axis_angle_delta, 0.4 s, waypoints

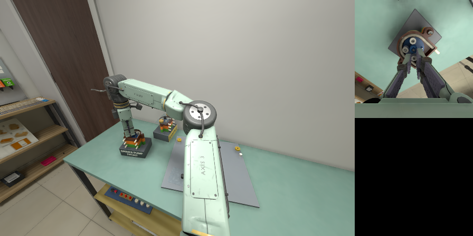R 594 442 938, 0 0 -100, -61 -79 0, 11. Base. Camera 239 34 1314, 79 32 -52, 37 -93 0

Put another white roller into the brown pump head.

position: 0.0 0.0 0.0; gripper: 2.6
base: 0.0 0.0 0.0
